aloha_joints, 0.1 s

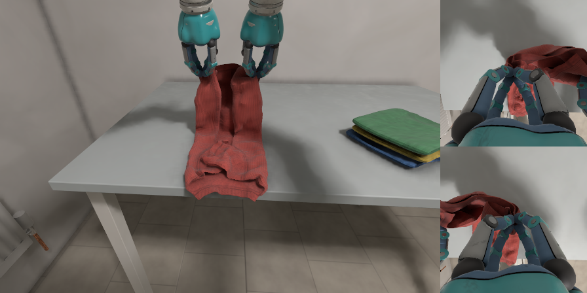R joints 95 23 -91 54 -94 66 10, 651 -85 177, 38 -2 -93, -68 -69 -26, 2, tips 0 -6 122, 8 0 124, 0 9 122, -8 0 122. L joints 89 14 -71 44 -109 74 1, 655 40 179, 38 -1 -93, 62 -74 26, 1, tips 0 8 123, 8 0 124, 0 -7 124, -9 0 122. Torso joints 460. Base. Head 0 32. Camera 167 0 275, 85 0 -53, 0 -100 0
[1.559, 0.242, -1.242, 0.764, -1.910, 1.286, 0.023, 0.01, 0.000, 0.008, 0.123, 0.008, 0.000, 0.124, 0.000, -0.007, 0.124, -0.009, 0.000, 0.122, 1.663, 0.405, -1.584, 0.944, -1.633, 1.153, 0.176, 0.01, 0.000, -0.006, 0.122, 0.008, 0.000, 0.124, 0.000, 0.009, 0.122, -0.008, 0.000, 0.122, 0.460, 0.000, 0.000, 0.000, -0.002, 0.558]

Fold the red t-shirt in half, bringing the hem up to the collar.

[1.532, 0.313, -1.275, 0.951, -1.977, 1.265, 0.157, 0.00, 0.000, -0.021, 0.100, -0.031, 0.000, 0.086, 0.000, 0.030, 0.087, 0.026, 0.000, 0.090, 1.670, 0.459, -1.620, 1.096, -1.711, 1.106, 0.311, 0.00, 0.000, 0.018, 0.102, -0.031, 0.000, 0.086, 0.000, -0.027, 0.090, 0.026, 0.000, 0.090, 0.460, 0.000, 0.000, 0.000, -0.002, 0.558]
